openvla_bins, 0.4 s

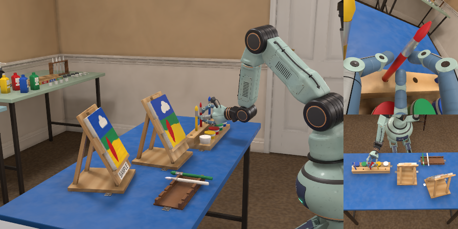R 149 8 1964, -72 7 69, 67 -19 72, 25, tips 0 -20 147, 17 10 147, -18 10 146. Base. Camera 608, -1 -97 -25

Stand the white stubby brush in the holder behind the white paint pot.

142 124 111 126 130 125 52 128 125 128 130 129 128 127 129 128 128 128 128
